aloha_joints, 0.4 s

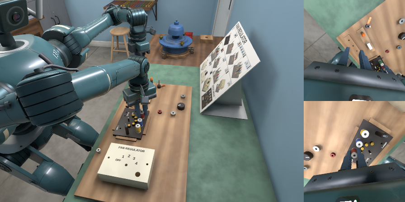R joints 114 3 -111 90 -65 71 -50, 409 55 62, 0 0 -100, -77 -64 0, 17. L joints 115 69 -95 123 108 -100 -82, 353 280 142, 0 -1 -100, 68 -73 1, 30. Torso joints 244. Base. Camera 560 -424 548, -17 74 -65, 98 20 -3
[2.007, 1.208, -1.666, 2.145, 1.877, -1.740, -1.438, 0.27, 1.983, 0.046, -1.940, 1.577, -1.138, 1.247, -0.880, 0.16, 0.244, 0.000, 0.000, 0.000]

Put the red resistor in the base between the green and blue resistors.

[2.007, 1.208, -1.666, 2.145, 1.877, -1.740, -1.438, 0.27, 1.961, 0.040, -1.957, 1.584, -1.162, 1.223, -0.869, 0.13, 0.244, 0.000, 0.000, 0.000]
